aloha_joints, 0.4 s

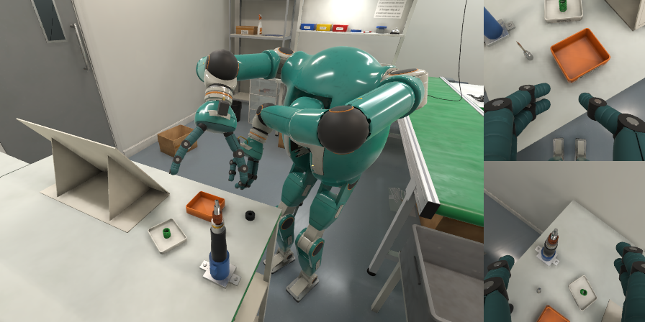R joints 99 25 -60 75 71 -66 90, 589 142 272, 43 47 -77, 89 -38 26, 126, tips 0 -75 146, 12 74 147, -12 74 147. L joints 95 31 -88 118 -130 91 18, 427 3 93, 54 6 -84, -3 -100 -8, 36, tips 0 27 145, 12 -26 147, -12 -26 147. Torso joints 471. Base. Camera 772 503 551, -50 -68 -53, -82 58 2
[1.653, 0.540, -1.536, 2.056, -2.263, 1.592, 0.307, 0.28, 0.000, 0.027, 0.145, 0.012, -0.026, 0.147, -0.012, -0.026, 0.147, 1.725, 0.431, -1.041, 1.317, 1.232, -1.152, 1.575, 1.00, 0.000, -0.075, 0.146, 0.012, 0.074, 0.147, -0.012, 0.074, 0.147, 0.471, 0.000, 0.000, 0.000]

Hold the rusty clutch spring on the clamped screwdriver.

[1.650, 0.539, -1.538, 2.054, -2.264, 1.590, 0.307, 0.29, 0.000, 0.028, 0.145, 0.012, -0.026, 0.147, -0.012, -0.027, 0.147, 1.775, 0.387, -1.076, 1.254, 1.308, -1.205, 1.753, 1.00, 0.000, -0.075, 0.146, 0.012, 0.074, 0.147, -0.012, 0.074, 0.147, 0.472, 0.000, 0.000, 0.000]
